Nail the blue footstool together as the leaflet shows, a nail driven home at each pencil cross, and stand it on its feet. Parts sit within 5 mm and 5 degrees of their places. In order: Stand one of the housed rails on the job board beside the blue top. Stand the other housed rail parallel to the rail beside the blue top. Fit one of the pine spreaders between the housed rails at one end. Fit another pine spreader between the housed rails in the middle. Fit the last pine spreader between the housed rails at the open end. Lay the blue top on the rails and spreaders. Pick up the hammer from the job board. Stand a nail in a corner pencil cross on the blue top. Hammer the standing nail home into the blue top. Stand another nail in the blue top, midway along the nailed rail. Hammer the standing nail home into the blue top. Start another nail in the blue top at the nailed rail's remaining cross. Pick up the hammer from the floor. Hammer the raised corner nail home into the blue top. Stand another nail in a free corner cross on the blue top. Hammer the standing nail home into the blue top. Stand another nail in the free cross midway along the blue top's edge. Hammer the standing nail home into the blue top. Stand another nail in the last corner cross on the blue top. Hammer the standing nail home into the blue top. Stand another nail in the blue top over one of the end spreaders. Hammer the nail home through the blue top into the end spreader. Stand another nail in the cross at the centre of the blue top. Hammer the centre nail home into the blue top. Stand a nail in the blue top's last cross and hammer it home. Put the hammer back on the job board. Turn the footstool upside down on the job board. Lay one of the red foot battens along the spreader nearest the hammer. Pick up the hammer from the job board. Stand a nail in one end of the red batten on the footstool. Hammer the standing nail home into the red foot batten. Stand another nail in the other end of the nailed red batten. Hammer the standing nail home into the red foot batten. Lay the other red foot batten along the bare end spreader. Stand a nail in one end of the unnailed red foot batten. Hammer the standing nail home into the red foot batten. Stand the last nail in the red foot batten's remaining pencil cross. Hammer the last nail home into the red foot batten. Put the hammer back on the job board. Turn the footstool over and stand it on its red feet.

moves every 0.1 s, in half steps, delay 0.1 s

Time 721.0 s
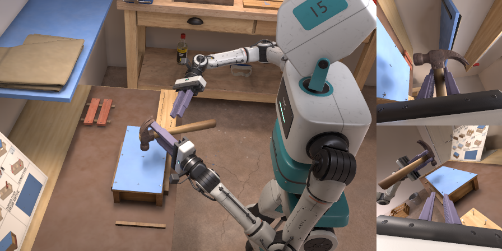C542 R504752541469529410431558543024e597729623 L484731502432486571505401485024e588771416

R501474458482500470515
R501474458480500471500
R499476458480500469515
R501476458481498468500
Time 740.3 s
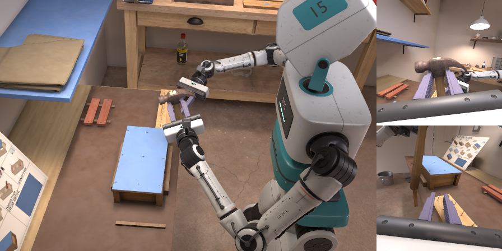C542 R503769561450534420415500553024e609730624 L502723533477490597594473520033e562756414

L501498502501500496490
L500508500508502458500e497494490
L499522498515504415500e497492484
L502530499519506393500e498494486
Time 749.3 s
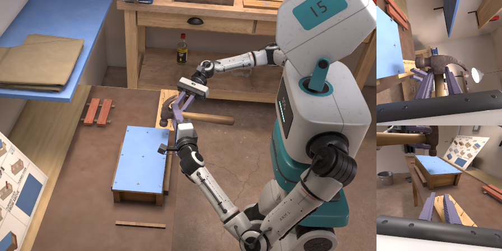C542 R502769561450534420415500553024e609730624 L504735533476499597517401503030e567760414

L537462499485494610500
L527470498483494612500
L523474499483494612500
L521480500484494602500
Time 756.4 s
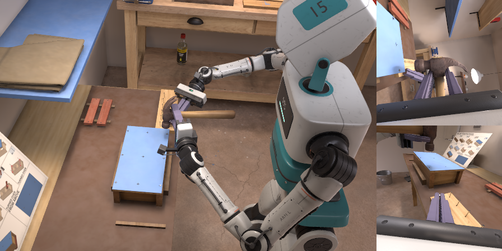C542 R500774557449534421416500554003e607735622 L502737532477500597500400500031e567760415

R496472495 L475490428500508500500
R498456494 L471488415501508502500
R496440482 L468488407501508502500
R492432469 L468488407500510500500
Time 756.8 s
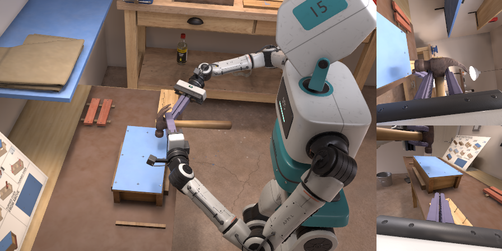C542 R499766555449534421416500554003e606731624 L496735515483500599500400500031e567758408

R487432452 L466486406500510500500
R480438437 L465486404500508500500
R475462420 L465488404500508500500
R470486405 L465488404500508500500
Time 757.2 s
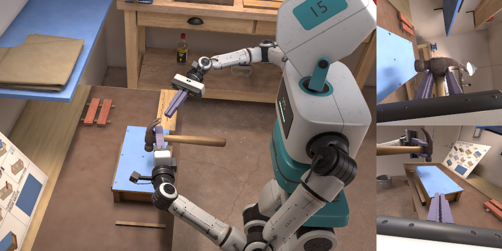C542 R495754541450534421416500554003e599729623 L488733494490500600500400500031e563752402

R468498399 L467488408500510500500
R468502399 L470488411498508501500
R468502399 L474488424498506501500
R466502400 L480492443500504500500e477468488
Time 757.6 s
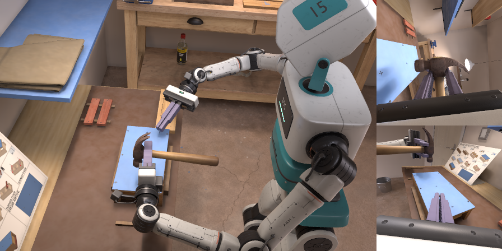C542 R488753519450534420415500553003e584735615 L482731475497500600500400500031e557745399

R466504400500502500500 L488496470
R466502400 L497498490500502500500
R467502401
R470504405
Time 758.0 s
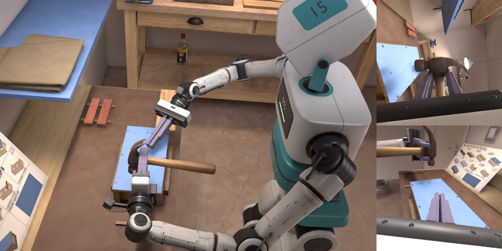C542 R480753497449534421416500554003e569740602 L480731471499500600500400500031e556742399

R475504420
R481504441
R488502470
R497502490
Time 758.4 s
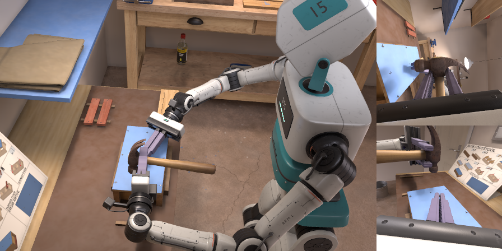C542 R476754484449534421416500554003e562743591 L480731471499500600500400500031e556742399

hold
hold
R500502481500500500505
R498502461
R497504444
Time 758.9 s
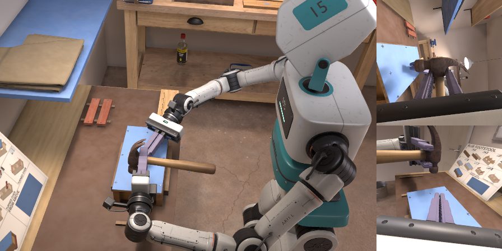C542 R476754481449534421416500554003e560744587 L480731471499500600500400500031e556742399

R498504440
R498506448
R499506463
R500506479
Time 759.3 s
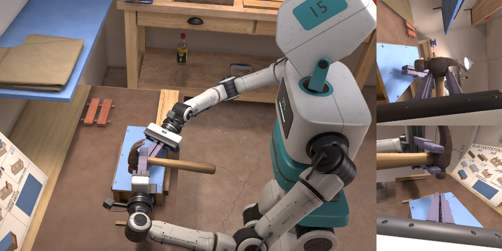C542 R475756469449534421416500554003e557746578 L480731471499500600500400500031e556742399

R500504494
R503504501
R503508503
R501512502502500499500
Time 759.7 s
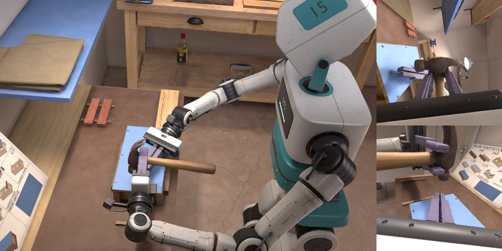C542 R475756467449533421416500554003e557747578 L480730471499500600500400500031e556742399

R501516502
R501520502
R501524502
R503526501503500497505
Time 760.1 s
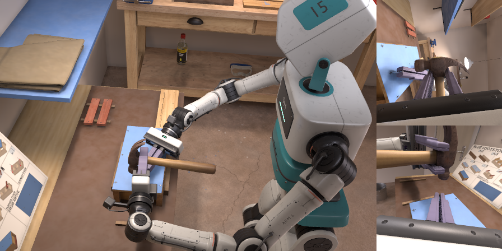C542 R475757467449532421416500554004e558747578 L481730471499500600500400500031e556742399

R503524501
R503520501
R501512502504500499505
hold
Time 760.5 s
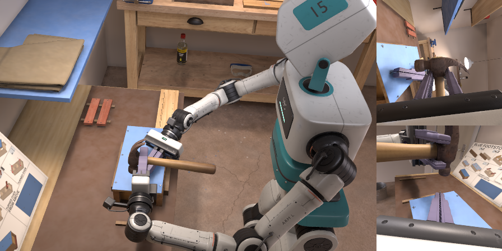C542 R475759467449533421416500554002e558748578 L481731471499500600500400500031e556742399

hold
hold
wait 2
L512434498532500515500
L523380495560502529500
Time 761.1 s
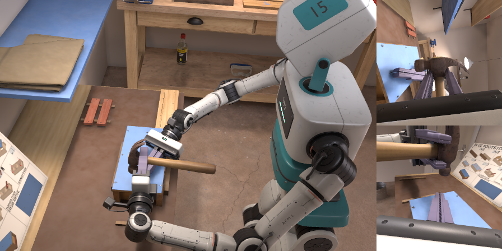C542 R475759467449533421416499554002e558748578 L481725471499491600505401491030e556744400

L517410493545502522500
L502492499511500501500
L485640517470500464500
L479730526448500441500e508502487
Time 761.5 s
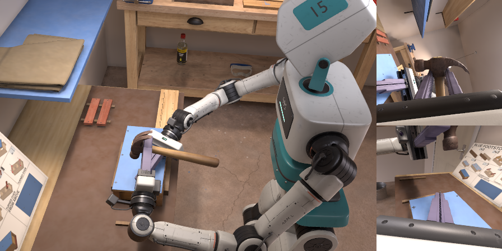C542 R475759467449533421416499554002e558748578 L482726472499482598503402482031e558747403

Re495494504 L497552505489500487500e506500492
L515318481540498546500e492494502
L518316477540500546500
L508450493510502512500
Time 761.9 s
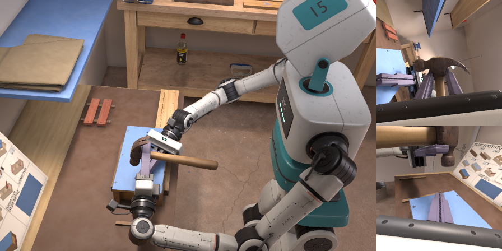C542 R475759468449533421416499554002e558747578 L484715470501474596513404474031e557746403

L484638516470500465500
L477728526448500443500
L497548505492500488500
L515328481535498544500e495494497
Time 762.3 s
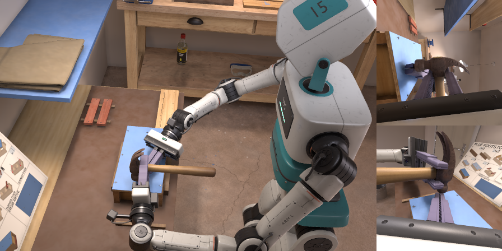C542 R475760468449534421416500554002e558747578 L481738473498489599494401489031e558748403

L509382482507500529500
L495542497462500491500
L490584501465498482500
L496532499
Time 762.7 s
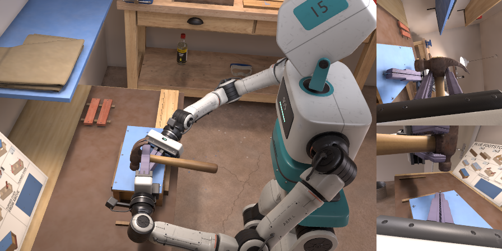C542 R475760468449533421416499554002e558747578 L481732471498498600500400498031e557744398

L500502500496500499500
L500498500
L500498500500500500500
L502486499507500502500
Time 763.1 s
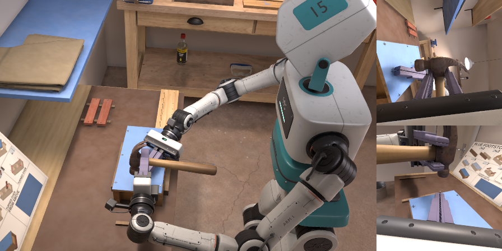C542 R475760468449533421416499554002e558747578 L481732471498501600500400501031e557743398

L510432497532502515500
L517384495553502527500
L513412494540502519500
L503490501509502501500
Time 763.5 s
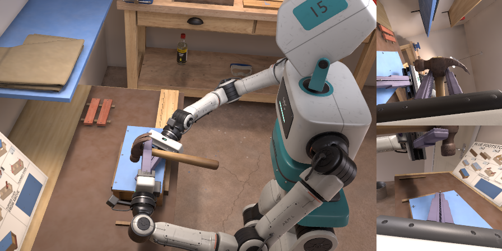C542 R475760468449533421416499554002e558747578 L484715470501474597513404474031e557747403

L485640519470500464500e509502489
L479730528448500443500e508500487
L497552503490500488500e505504496
L514326479537498543500e495498504
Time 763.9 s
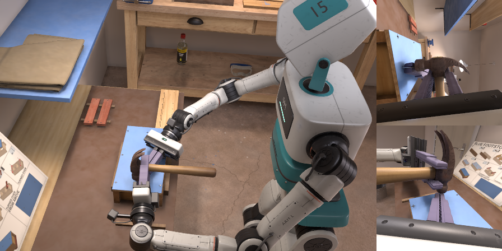C542 R475760468448534421416499555002e558747578 L482739473498491600493401491030e558748402

L516316476539498544500e493494504
L508448493511500513500
L486638517472500465500
L477730526450500440500
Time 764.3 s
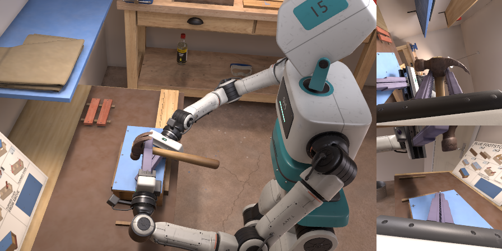C542 R475760468449534421416499554002e558747578 L482728472498484599502401484031e558747402

L497548503492500488500e503502497
R501500497 L515336481532498542500e494492495
L509380481510500532500e492482482
L495536497465500494500e493472471
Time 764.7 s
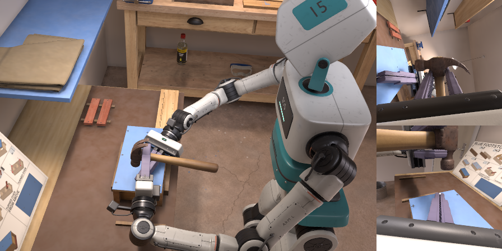C542 R476760468449534421416499554002e558747578 L483722471499484599508402484031e557745400

L488578502467498481500
L496528499
hold
hold
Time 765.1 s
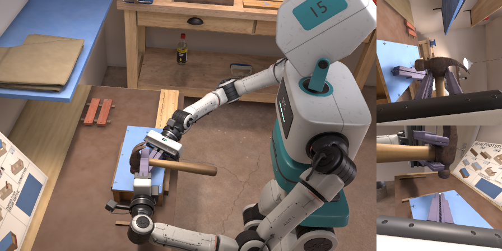C542 R475760468449534421416499554002e558747578 L482732471498499600500400499031e557744398

L511440501520502517500
L519390500537502530500
L516416499528502523500
L503496503507500502500
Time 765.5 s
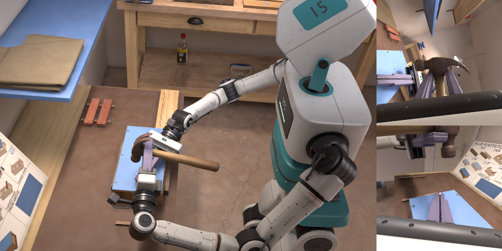C542 R475760468449534421416499554002e558747578 L484717471500482598514403482031e558746400

L485642519470500465500
L479728528448500443500
L497546503492500488500e503500495
L513338481532498540500e501494489
